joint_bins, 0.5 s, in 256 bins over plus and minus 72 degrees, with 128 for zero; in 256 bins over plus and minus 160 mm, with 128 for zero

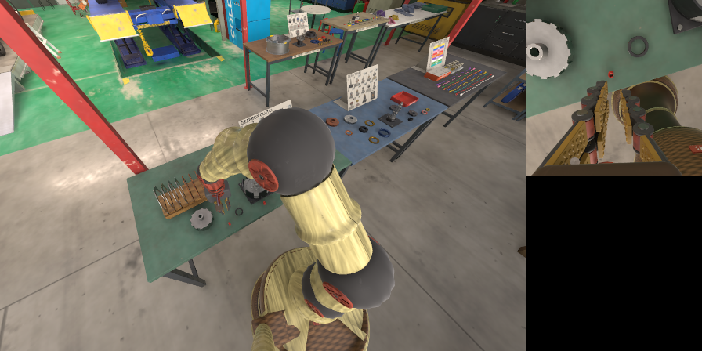R joints -31 6 28 108 -1 38 31, 436 247 187, 1 -1 -100, 2 -100 1, 15. Torso joints 307. Base. Camera 44 175 929, 57 -16 -81, -27 -96 0

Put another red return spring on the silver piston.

127 142 135 128 128 107 115 29 127 128 128 128
